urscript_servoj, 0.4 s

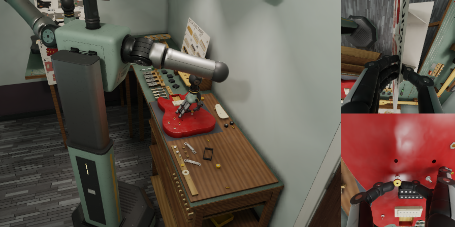R joints 43 75 -70 110 -66 -18 -13, 384 -404 73, 3 3 -100, -66 75 0, 12, tips 0 -17 129, 23 91 139, 0 13 130, -23 91 139. L joints 157 63 -147 118 -84 21 -3, 434 413 402, 5 5 -100, 72 69 8, 0, tips 0 9 144, 23 -6 146, 0 -6 146, -23 -6 146. Torso joints 871. Base. Camera -1059 -747 1122, 77 26 -59, 33 -94 2
servoj([0.7435, 1.3151, -1.2211, 1.9217, -1.1506, -0.3227, -0.2243]) # right
rq_move(231) # right
set_thumb([0.000, -0.017, 0.129]) # right
set_index([0.023, 0.091, 0.139]) # right
set_middle([0.000, 0.013, 0.130]) # right
set_ring([-0.023, 0.091, 0.139]) # right
servoj([2.7453, 1.0948, -2.5617, 2.0667, -1.4632, 0.3696, -0.0509]) # left
rq_move(255) # left
set_thumb([0.000, 0.009, 0.144]) # left
set_index([0.023, -0.006, 0.146]) # left
set_middle([0.000, -0.006, 0.146]) # left
set_ring([-0.023, -0.006, 0.146]) # left
set_torso([0.871])
set_base([0.000, 0.000, 0.0000])

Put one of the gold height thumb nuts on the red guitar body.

servoj([0.7305, 1.3061, -1.2282, 1.9049, -1.1290, -0.3304, -0.2390]) # right
rq_move(255) # right
set_thumb([0.000, -0.013, 0.127]) # right
set_index([0.023, 0.092, 0.138]) # right
set_middle([0.000, 0.008, 0.128]) # right
set_ring([-0.023, 0.092, 0.138]) # right
servoj([2.7475, 1.0946, -2.5609, 2.0685, -1.4647, 0.3690, -0.0495]) # left
set_thumb([0.000, -0.012, 0.132]) # left
set_index([0.023, 0.008, 0.138]) # left
set_middle([0.000, 0.008, 0.139]) # left
set_ring([-0.023, 0.008, 0.139]) # left
set_base([0.000, 0.000, -0.0001])
